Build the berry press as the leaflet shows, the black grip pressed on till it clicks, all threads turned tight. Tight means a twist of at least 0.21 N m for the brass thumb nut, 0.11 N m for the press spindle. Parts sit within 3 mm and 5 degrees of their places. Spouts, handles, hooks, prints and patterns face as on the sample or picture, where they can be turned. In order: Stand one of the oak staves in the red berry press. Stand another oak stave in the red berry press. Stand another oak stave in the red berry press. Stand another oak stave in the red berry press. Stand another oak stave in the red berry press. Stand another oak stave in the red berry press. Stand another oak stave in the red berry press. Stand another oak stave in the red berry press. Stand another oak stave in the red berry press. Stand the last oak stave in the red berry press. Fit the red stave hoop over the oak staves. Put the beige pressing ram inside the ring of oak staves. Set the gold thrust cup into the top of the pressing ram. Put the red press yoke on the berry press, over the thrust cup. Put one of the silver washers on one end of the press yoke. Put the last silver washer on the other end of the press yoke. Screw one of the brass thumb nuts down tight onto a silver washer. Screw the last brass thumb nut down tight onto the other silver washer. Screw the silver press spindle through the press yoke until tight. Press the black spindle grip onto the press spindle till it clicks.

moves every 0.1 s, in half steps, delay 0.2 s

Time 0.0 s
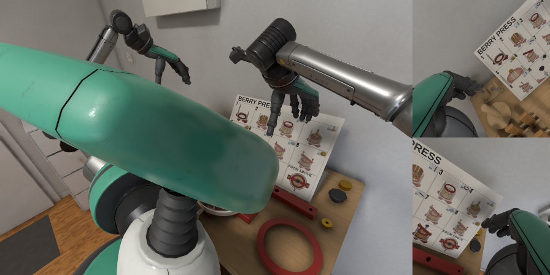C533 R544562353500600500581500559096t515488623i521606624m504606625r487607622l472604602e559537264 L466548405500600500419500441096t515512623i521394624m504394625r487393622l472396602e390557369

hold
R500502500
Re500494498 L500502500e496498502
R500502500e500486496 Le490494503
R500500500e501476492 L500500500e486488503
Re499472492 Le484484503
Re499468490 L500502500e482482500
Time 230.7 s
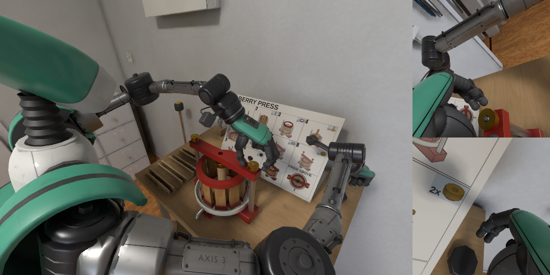C533 R599627355500600500588500548060t515509624i524584625m507584626r490541566l478539559e521580279 L524588345501600502408500538044t516483624i523425625m506424625r490459561l479461556e438549410

L498466504r500500502
L494462522500494500500t500499500r500500502l500500502
L490468547500490500500r500500502e478478522
L485480579500484500500r500500502
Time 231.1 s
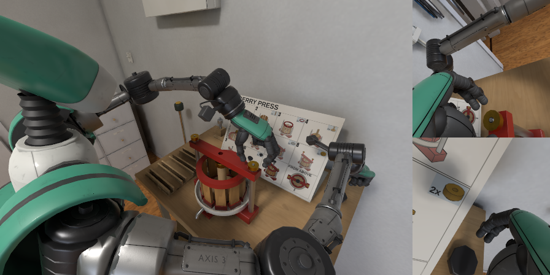C533 R599627354500600500588500548060t515509624i524584625m507584626r490541566l478539559e521580279 L523582347501600502407500536043t515482624i523424625m506425625r490459564l478461559e437547410

L479488602500478500500
L476500612500474500500
L476504614502472500500
L474510614502472502500e446504547
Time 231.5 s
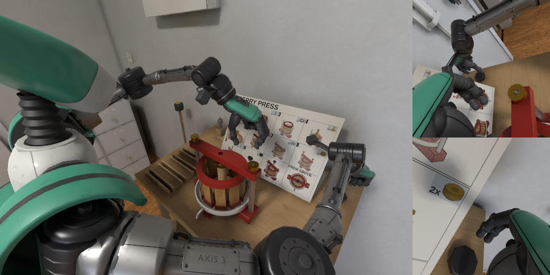C533 R599627355500600500588500548060t515509624i524584625m507584626r490541566l478539559e521580279 L519580368501600502402500521042t515482624i523424625m506425625r490459566l478461560e428546420

L474512612502472502500e442498543
L472514612500470502500
L472516612500468500500
L470522612500468500500
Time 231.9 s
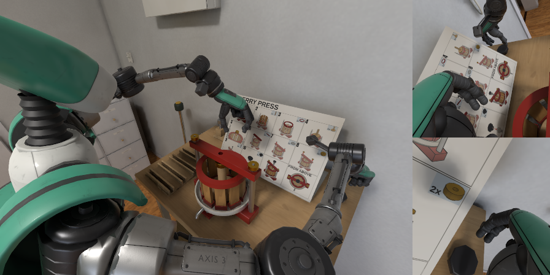C533 R599627354500600500588500548060t515509624i524584625m507584626r490541566l478539559e521580279 L514583391500600502400500501042t515482624i523424625m506425625r490459566l478461560e416547429

L472524610502468500500
L474526610502468502500e454508522
L476528610500466502500e458510518
L480528611500466500500e463508515
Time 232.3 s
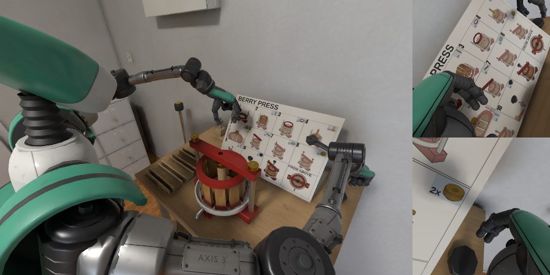C533 R599628355500600500588500548060t515509624i524584625m507584626r490541566l478539559e521580279 L508588413499600502402499478042t515482624i523424625m506425625r490459566l478461560e406550435

L482532611502468500500
L488532611502470500500
L492534612500470500500
L498534610500470500500
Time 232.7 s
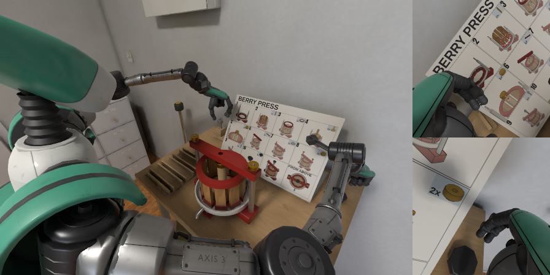C533 R599627355500600500588500548060t515509624i524584625m507584626r490541566l478539559e521580279 L505594433499600502409500459042t515482624i523424625m506425625r490459566l478461560e399552438

L502534611502470500500
L506534609502472500500
L510538607500474500500e529512493
L512540593500478500500e533512489
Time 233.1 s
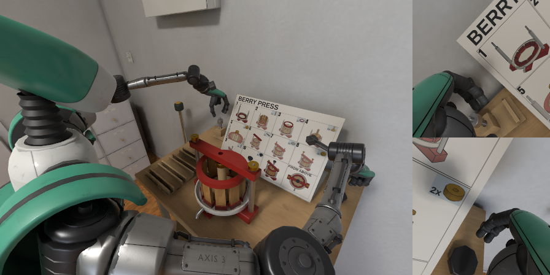C533 R599627355500600500588500548060t515509624i524584625m507584626r490541566l478539559e521580279 L505601459498600502421499439042t515482624i523424625m506425625r490459566l478461560e401556438

L511540577502482500500e533514489
L510534549502488498500
L506532525502492500500
L503516508
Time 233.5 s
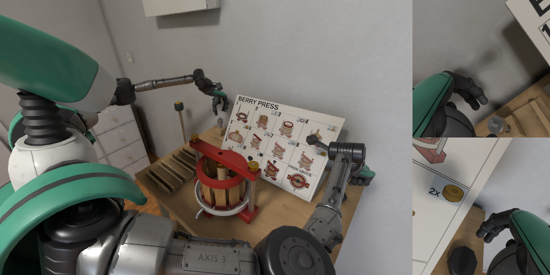C533 R599628355500600500588500548060t515509624i524584625m507584626r490541566l478539559e521580279 L507609473498600501428499431042t515482624i523424625m506425625r490459566l478461560e407559436

hold
L500500500500500498500
hold
hold
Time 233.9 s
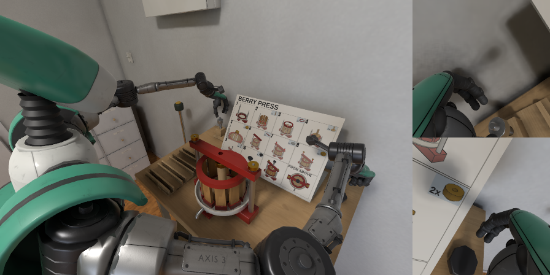C533 R599627354500600500588500548060t515509624i524584625m507584626r490541566l478539559e521580279 L507611474498600502429500430042t515482624i523424625m506425625r490459566l478461560e408560436

L496512498
L494524497
L494538497
L498540498500500498500t500497500i500502500m500502500
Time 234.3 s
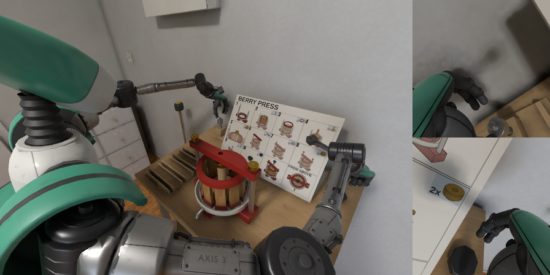C533 R599627354500600500588500548060t515509624i524584625m507584626r490541566l478539559e521580279 L507614474498600502429500430042t515482624i523424625m506425625r490459566l478461560e407561436

L498536500t500495500i500504500m500504500
L498524500
L498510500t500496500i500504500m500504500
Lt500496500i500504500m500504500
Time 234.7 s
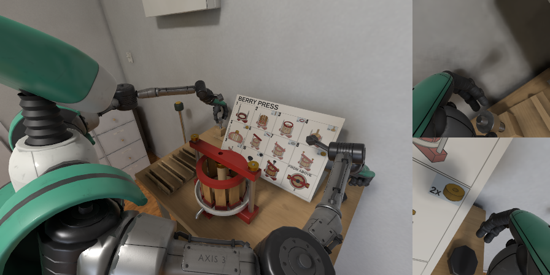C533 R599627355500600500588500548060t515509624i524584625m507584626r490541566l478539559e521580279 L507620473499600502429500430035t515478624i523428625m506428625r490459566l478461560e406565436

Lt500496500i500504500m500504500
Lt500496500i500504500m500504500
Lt500501500i500504501m500504501
Lt500499499i500499500m500499500
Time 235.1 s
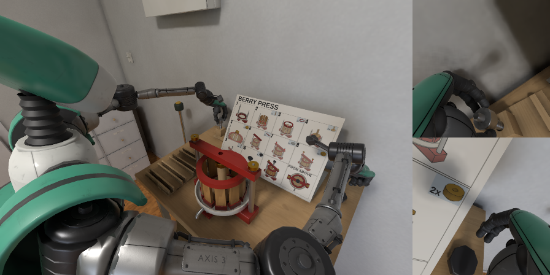C533 R599627355500600500588500548060t515509624i524584625m507584626r490541566l478539559e521580279 L506621473499600502429500430028t515475625i523432625m506433625r490459566l478461560e406565436

Lt500490498i500502499m500502499r500500499l500500499
L500500500t501482495i500505498m500505497r500500497l501500497
Lt502479494i499509497m500509496
Lr500500497l501500497
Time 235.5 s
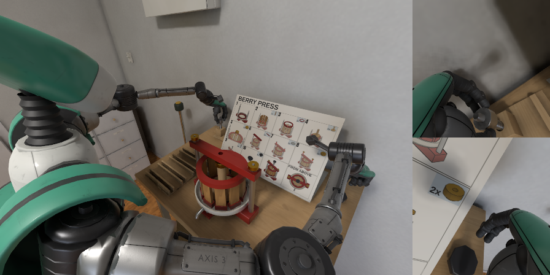C533 R599627355500600500588500548060t515509624i524584625m507584626r490541566l478539559e521580279 L506621473499600502429500430026t515473624i524433625m506433625r490459564l479461558e406565436

Li499509498m500510497r500500497l500500498
Ll500500498
Lr499500497l500500498
Ll501499498
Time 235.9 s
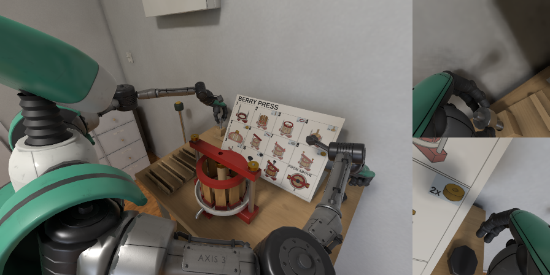C533 R599627355500600500588500548060t515509624i524584625m507584626r490541566l478539559e521580279 L506621473499600502429500430024t516473624i524433625m507433625r491459560l479461555e406565436

L500494500r500499497l500499498
L500474500
L500452498r500499498l500499498
L500438496e498470500
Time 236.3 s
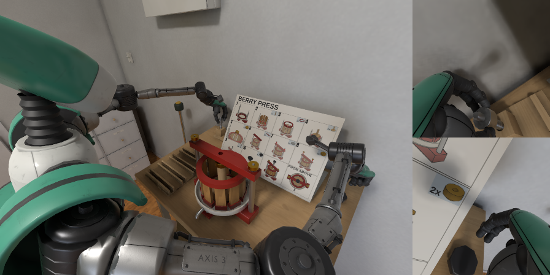C533 R599628355500600500588500548060t515509624i524584625m507584626r490541566l478539559e521580279 L507618473499600502429500430024t516473624i524433625m507433625r490459557l479459553e406564436

L499436490
L497442468r500499499l500499499
L497446442500504500500
L497444417500506500500
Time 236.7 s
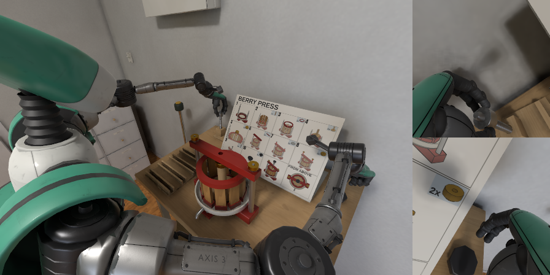C533 R599627355500600500588500548060t515509624i524584625m507584626r490541566l478539559e521580279 L506608471499600502429500430024t516473624i524433625m507433625r490458556l478458551e405559437

L497440403500508500500
L495436395500508500500e490466499
L496436393500510502500e496464496
L496436393500510502500e505464492
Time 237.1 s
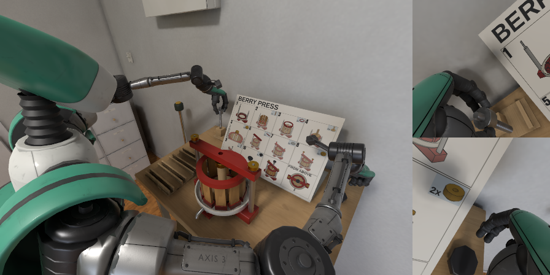C533 R599627355500600500588500548060t515509624i524584625m507584626r490541566l478539559e521580279 L506595450499600502425501434024t516473624i524433625m507433625r490458556l478458551e402554437

L497436395500510500500e509468491
L499434396500512500500e515466487
L499436396498512502500
L498444391498512502500
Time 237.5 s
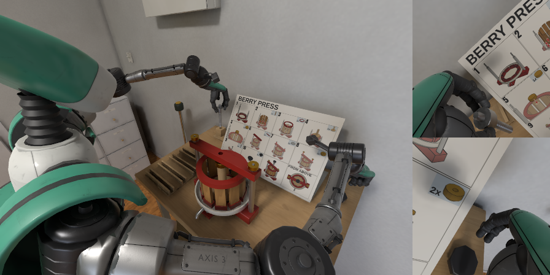C533 R599627355500600500588500548060t515509624i524584625m507584626r490541566l478539559e521580279 L505584432499600503421501439024t516473624i524433625m507433625r490458556l478458551e403547435

L496452387500512500500
L494462385500512500500
L492464385500510500500e530470475
L493468383498510500500t503482495i498509497m499510496r499499500e533468471
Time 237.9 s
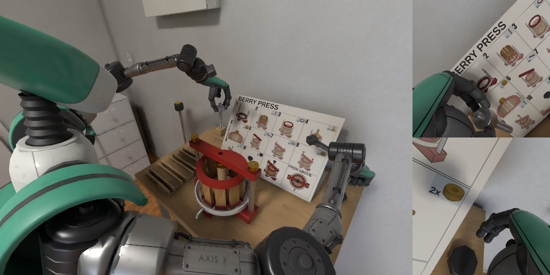C533 R599627355500600500588500548060t515509624i524584625m507584626r490541566l478539559e521580279 L505574406499600503416501446024t516473624i524433625m507433625r490458556l478458551e408541432

L493468383498510500500e535468467
L493470383500510502500e539472463
L492470385500510502500e542468456
L491476395500508500500
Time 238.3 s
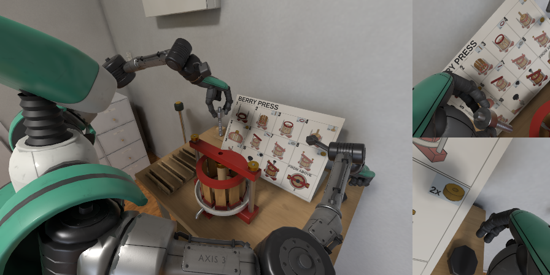C533 R599627355500600500588500548060t515509624i524584625m507584626r490541566l478539559e521580279 L503568385499600503413501451024t517473624i524434625m506434625r490457556l478458551e415535425

L492480411498506500500
L494488435t500481495m500508497
L498492458498502500500
L498498480
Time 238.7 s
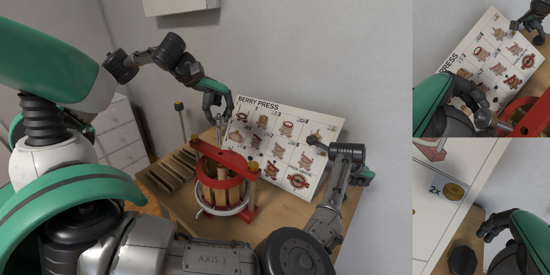C533 R599627354500600500588500548060t515509624i524584625m507584626r490541566l478539559e521580279 L502565367499600502411500455024t517473624i523433625m506434625r490457556l478458551e422530417

hold
hold
hold
hold
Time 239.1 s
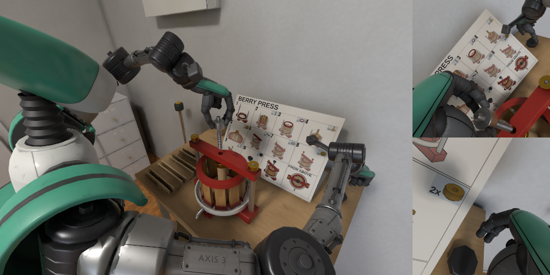C533 R599627355500600500588500548060t515509624i524584625m507584626r490541566l478539559e521580279 L502565364499600502410500455024t517473624i523433625m506434625r490457556l478458551e423530416

hold
L500502500502500500500
L500506500t499481495
L498510500502500498500
L498512500
L498510500
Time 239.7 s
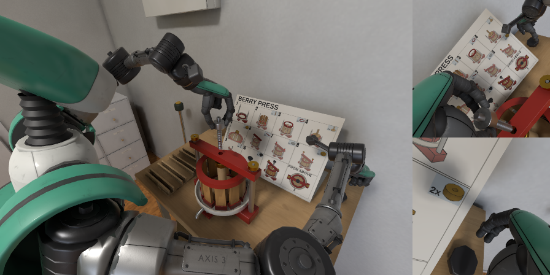C533 R599627354500600500588500548060t515509624i524584625m507584626r490541566l478539559e521580279 L502566364500600503410501455024t516473625i523434625m506434625r490457556l478458551e423530416

L500510500502500500500
L500510500
L500510500502500498500
L498508500
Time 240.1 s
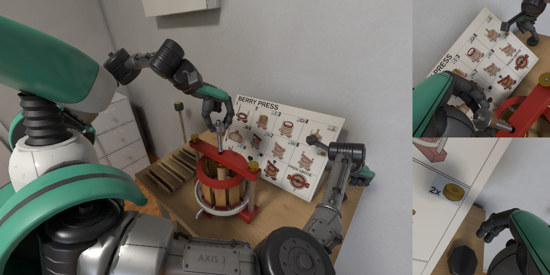C533 R599627355500600500588500548060t515509624i524584625m507584626r490541566l478539559e521580279 L502569365500600504410502455024t515473625i523434625m506433625r490457556l478458551e424531417

L498508500
L500506500
L500508500
L500508500
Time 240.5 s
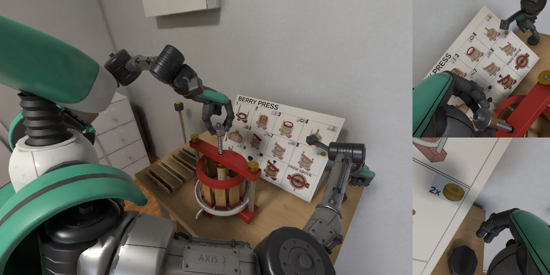C533 R599627355500600500588500548060t515509624i524584625m507584626r490541566l478539559e521580279 L502571365501600505411503455024t515473625i523434625m506433625r490457556l478458551e424532417

hold
L500498500
hold
hold
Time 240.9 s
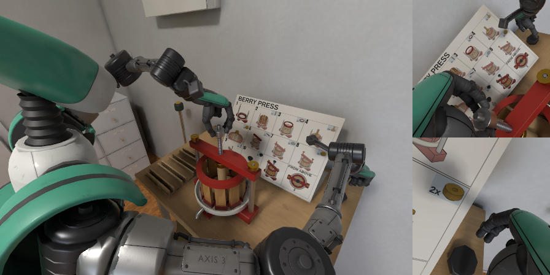C533 R599627354500600500588500548060t515509624i524584625m507584626r490541566l478539559e521580279 L502572364501600505411503455024t515473625i523434625m506433625r490457556l478458551e424533417

Lt502481494i499508498
hold
L500498502
L500498502500506500500t502478493i498510498m500511496
L500498502500542502500t503467487i498516495m499516493
L500498500500586504500t503466486
L500498502500612504500t504464485i498518494m500518492e469558551
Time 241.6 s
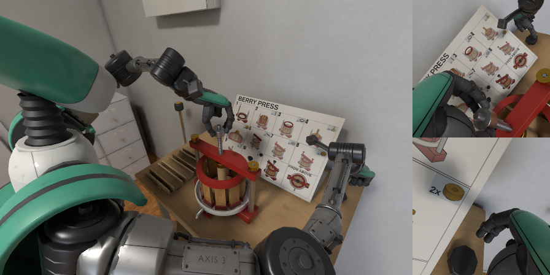C533 R599627354500600500588500548060t515509624i524584625m507584626r490541566l478539559e521580279 L502572364500600505406502465024t516473624i523434625m506434625r490457556l478458551e423534419

L500498500500620502500t503470489i498514495m500514494
L500498500500620502500t500488497i499505499m500506498
L500498502500616502500t499500500i500499500m499499500
L506498523496578500500t499501500i500499500m500498500
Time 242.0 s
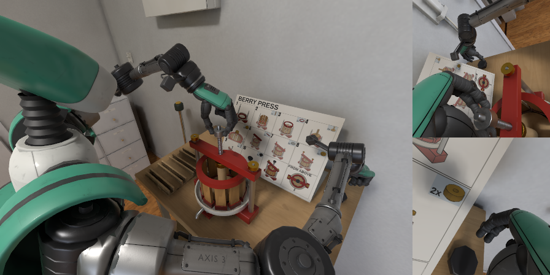C533 R599627355500600500588500548060t515509624i524584625m507584626r490541566l478539559e521580279 L502572364500600505415498552025t517473625i524434625m506434625r490457556l478458551e419547427

L510502543492534497500t499501500i500499500m500498500
L484502517494500497500t499502500i499499500m500498500e476508518
L455504470498488500500t500504500i498502499m500497500e474490516
L469502443500486502500i499506499m500498500
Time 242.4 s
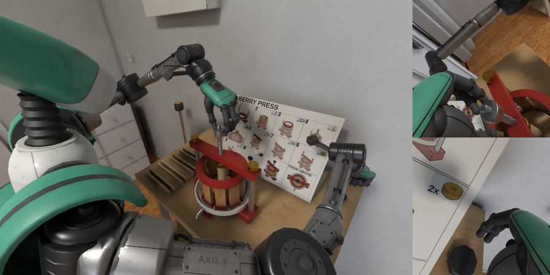C533 R599628354500600500588500548060t515509624i524584625m507584626r490541566l478539559e521580279 L503572368502600501429501570032t516475625i524424626m506432625r490457556l478458551e419554429

L508502451500486502500i499507498m500503499
L543502496500486502500i500503500m500506499
L553502541500484502500t499501500i501500500m500501500r500502503l500502503
L522504562500484500500
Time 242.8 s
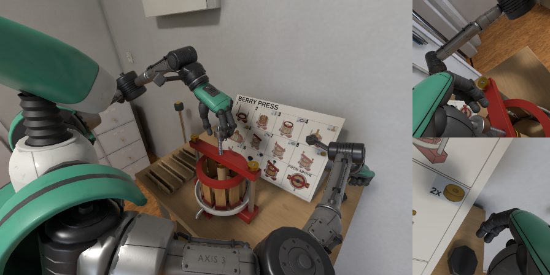C533 R598627354500600500588500548060t515509624i524584625m507584626r490541566l478539559e521580279 L502572361502600501422501563035t519480625i523431625m505430625r490457556l478458551e422551427

L485504551500484500500t493493499i500499500l501501503
L454502498500486500500t498496499m501499500r500501502l501501502e462488523
L447498445500486500500i500499500r501502503l501501504
L478500430502486500500t501500500
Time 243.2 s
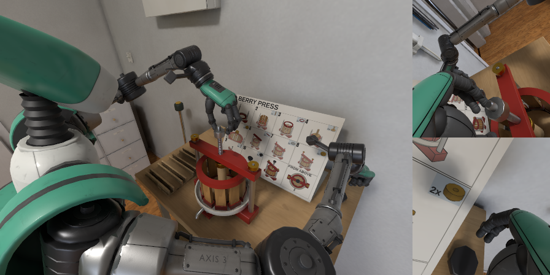C533 R599628355500600500588500548060t515509624i524584625m507584626r490541566l478539559e521581279 L501573368502600501415501553036t515478624i523423626m506430625r490459560l478460555e417551430

L520500452500486502500i500507499r500500502l500500502
L545500508500486500500i500502500l500500501
L543502554500486500500r500500502l500500501
L510502569500484500500i500499500r500500502
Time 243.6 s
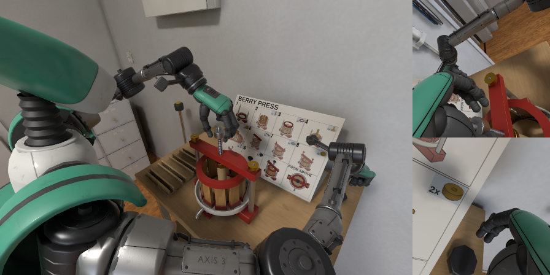C533 R599627354500600500588500548060t515509624i524584625m507584626r490541566l478539559e521580279 L503573360501600502411500545036t518480625i524430625m506429625r490460562l478461557e421548426

L475504550500484500500t492491499i500499500
L455502488500486500500r500499501l501500501e473486514
L460498434502486498500t499499500r500500502
L495498427500486500500t501500500r500500502
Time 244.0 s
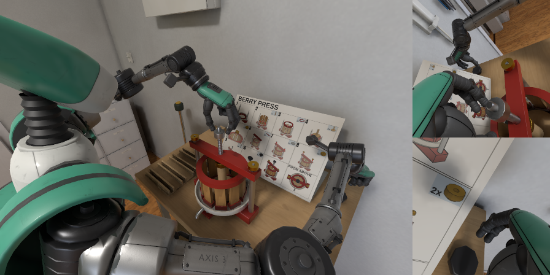C533 R599628355500600500588500548060t515509624i524584625m507584626r490541566l478539559e521580279 L500574368501600501406501534036t514477624i524423626m506429625r490460564l479461559e415548430

L530500459500486502500i500506500
L544502520500486502500i500502500
L530502563500486500500
L496504570500486498500i500499500
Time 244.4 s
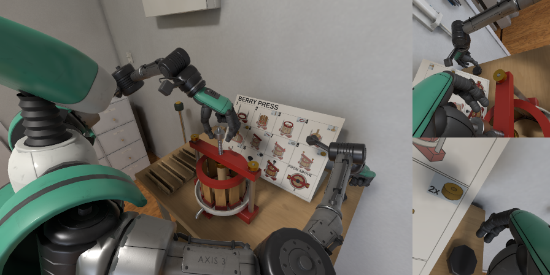C533 R599627354500600500588500548060t515509624i524584625m507584626r490541566l478539559e521580279 L504574361500600502403500525036t518480625i524429625m506429625r490460566l479461559e421545425

L468504545500484498500t492491499i500499500
L460502480500486500500e484482505
L474498427500486500500t500499500e520468476
L510500429500486502500
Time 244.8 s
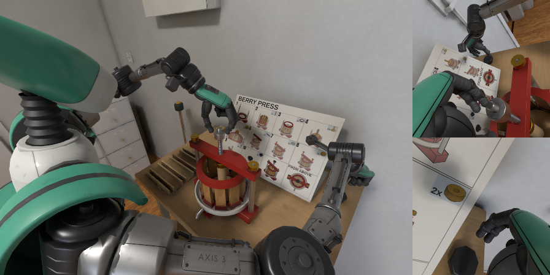C533 R599628355500600500588500548060t515509624i524584625m507584626r490541566l478539559e521580279 L501574369501600502401501515034t514477624i524427626m506429625r490460566l479461559e415545429

L537502465500486502500i500505499
L538502528500486500500i500501500m500502500
L518502568500486500500
L482502569500484500500
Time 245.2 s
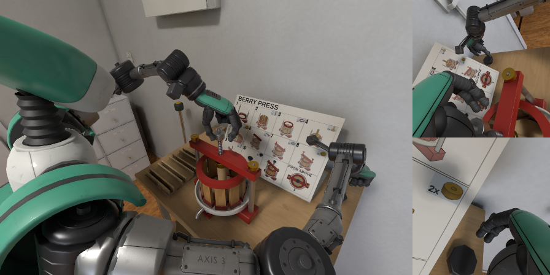C533 R599627354500600500588500548060t515509624i524584625m507584626r490541566l478539559e521580279 L505574363500600502400500504039t522483625i524429625m506429625r490460566l479461559e422541423

L458502538502484498500t491491499
L464502471500486500500e496480498
L491500423502486500500t499499500e535472465
L524500432500486502500t501500500e550478454
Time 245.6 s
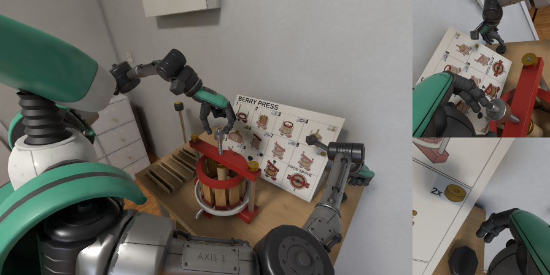C533 R599628355500600500588500548060t515509624i524584625m507584626r490541566l478539559e521580279 L500575369501600502400501494034t514477624i524427626m506429625r490460566l479461559e416541427

L544500476500486502500i500505499e539488463
L531502535500486500500i500501500
L502502570500486498500
L468502563500486498500
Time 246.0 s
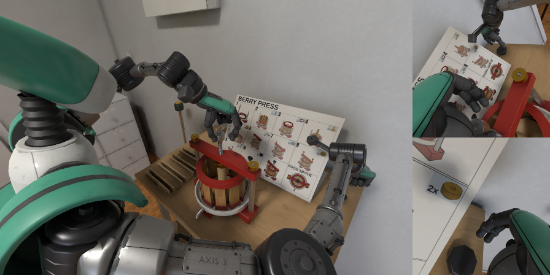C533 R599627354500600500588500548060t515509624i524584625m507584626r490541566l478539559e521580279 L506575362499600502401500484036t518480625i524429625m506429625r490460566l479461559e423538421

L453502530500484500500t491491499
L473502465500486502500
L507500422502486502500t499499500e547474452
L536500437502486500500e553480447
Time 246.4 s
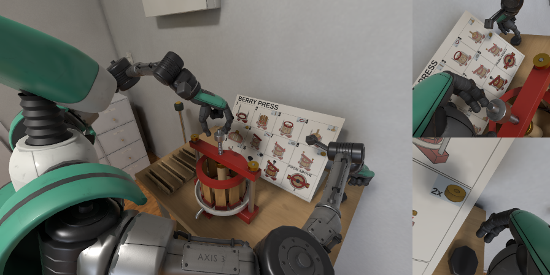C533 R599627355500600499588500548060t515509624i524584625m507584626r490541566l478539559e521580279 L500575366500600502404500472035t514477624i524426626m506429625r490460566l479461559e419538424

L545502486500486500500t501501500e533490465
L524502542500486500500
L490500569500486500500
L474502542500484500500
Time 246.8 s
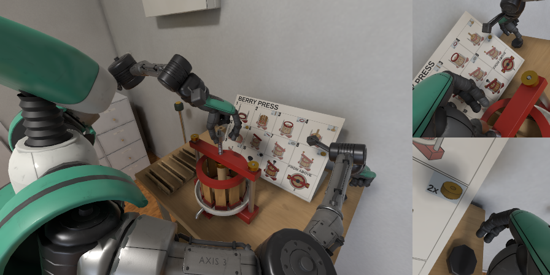C533 R599627354500600500588500548060t515509624i524584625m507584626r490541566l478539559e521580279 L506576364499600502407500463039t522483625i524429626m506429625r490460566l479461559e426535417

L478502496500486500500t491491499
L490502473500492500500t495491499
L498500480t497494500
Lt500499500
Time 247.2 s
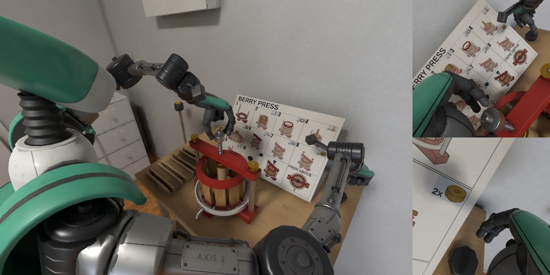C533 R599628355500600500588500548060t515509624i524584625m507584626r490541566l478539559e521580279 L502576366499600502411500455034t514478624i524429626m506429625r490460566l479461559e424535419

Lt502500500
L496500504t503500500
L483500513
L470502519t501500500
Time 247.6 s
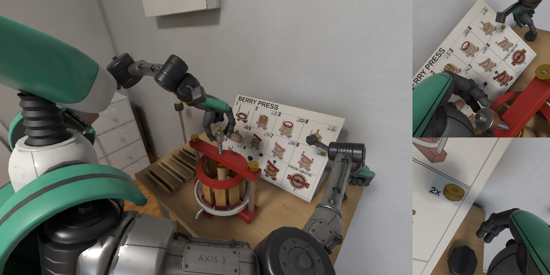C533 R599627355500600500588500548060t515509624i524584625m507584626r490541566l478539559e521580279 L501576366499600502411500455033t514477624i524429626m506429625r490460566l479461559e424535419

L487502487t501501500
L519502445e538488459
L545500450i500504499
L549500490
